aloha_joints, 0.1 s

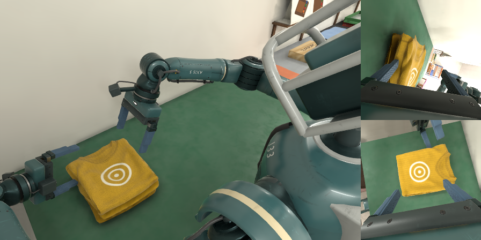R joints 97 -7 -76 67 -86 79 -16, 462 188 181, 7 42 -90, 100 0 7, 110. L joints 48 57 -32 62 131 -85 -171, 539 348 105, 24 -91 -34, 8 -33 94, 110. Torso joints 257. Base. Camera -24 410 638, 61 -50 -62, -65 -76 -1
[0.846, 0.990, -0.566, 1.091, 2.280, -1.491, -2.984, 1.00, 1.693, -0.115, -1.335, 1.174, -1.495, 1.384, -0.275, 1.00, 0.257, 0.000, 0.000, 0.000]

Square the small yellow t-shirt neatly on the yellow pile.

[0.840, 0.990, -0.563, 1.101, 2.282, -1.483, -2.979, 1.00, 1.693, -0.115, -1.335, 1.174, -1.495, 1.384, -0.275, 1.00, 0.257, 0.000, 0.000, 0.000]
